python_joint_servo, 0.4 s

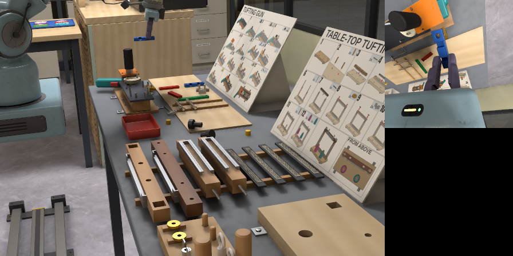R joints -33 45 7 82 -15 72 25, 496 368 942, -20 4 -98, 16 99 1, 15. Torso joints 521. Base. Camera 177 -1373 1218, 24 91 -33, 96 -27 -4
arm.servo_j([-0.579, 0.785, 0.118, 1.432, -0.266, 1.253, 0.439])
arm.gripper.move(0.015)
torso.move(0.521)
base.move(0.000, 0.000, 0.000)

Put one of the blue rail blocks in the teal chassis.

arm.servo_j([-0.441, 0.605, 0.145, 1.836, -0.222, 1.025, 0.305])
arm.gripper.move(0.009)
